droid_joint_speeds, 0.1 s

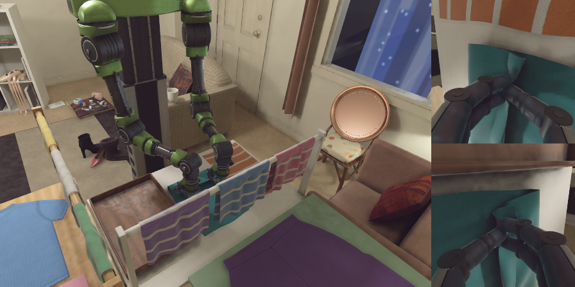R joints -20 8 86 -2 -89 -160, 415 -73 39, -58 0 -82, -82 0 58, 0, tips 0 -5 145, 12 5 147, -12 3 146. L joints -17 6 87 -2 -89 -163, 414 99 39, -58 0 -82, 82 0 -58, 0, tips 0 8 145, 12 -3 147, -12 -3 147. Torso joints 661. Base. Camera 1213 -531 1004, -63 50 -59, 60 80 5

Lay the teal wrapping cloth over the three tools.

[0.03, 0.11, -0.19, 0.05, -0.01, -0.03, 1.00, 0.000, 0.000, 0.000, 0.000, 0.000, 0.000, 0.000, 0.000, 0.000, 0.01, 0.11, -0.19, 0.01, -0.02, -0.01, 1.00, 0.000, 0.000, 0.000, 0.000, 0.000, 0.000, 0.000, 0.000, 0.000, 0.000, 0.000, 0.000, 0.00]
